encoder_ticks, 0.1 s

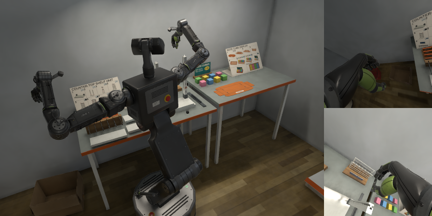R joints 124 81 -83 79 79 -94 10, 426 -571 1244, 0 -1 -100, 96 -26 0, 22, tips 15 28 125, 24 66 125, 6 65 125, -10 40 66, -21 39 59. L joints 118 97 -81 110 80 -88 26, 378 503 1194, 9 2 -100, -96 -26 -9, 56, tips 15 -11 124, 21 -82 125, 4 -83 125, -13 -82 122, -27 -85 109. Torso joints 452. Base. Camera -942 646 1798, 68 -51 -53, -63 -77 -7
3455,2967,1099,2951,2950,980,2161,22,15,28,125,24,66,125,6,65,125,-10,40,66,-21,39,59,3390,3146,1127,3304,2959,1048,2346,56,15,-11,124,21,-82,125,4,-83,125,-13,-82,122,-27,-85,109,452,0,0,2048

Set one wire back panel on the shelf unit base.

3380,2974,1075,2951,2958,1079,2171,22,15,28,125,23,66,125,6,66,125,-10,40,67,-21,39,59,3390,3146,1127,3304,2959,1048,2346,57,15,-10,124,21,-83,125,4,-83,125,-13,-82,122,-27,-85,109,452,0,0,2048
